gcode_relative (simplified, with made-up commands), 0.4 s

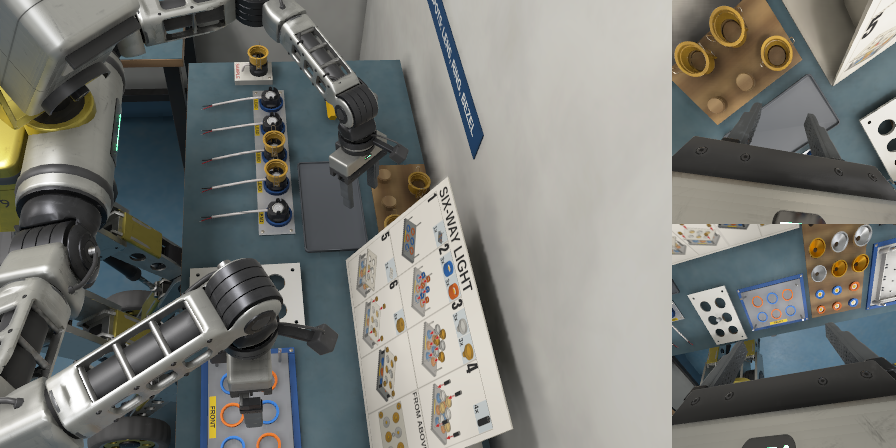R 301 -390 311, 0 0 -100, 0 -100 0, 110. L 521 44 96, 12 -15 -98, -76 -65 0, 60. Base. Camera 318 -680 1081, 12 55 -83, 99 -11 7

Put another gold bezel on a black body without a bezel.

T2 G91 G1 X58.3 Y-34.3 Z-22.6 A-3.7 B-3.0 C-0.4 S60.4
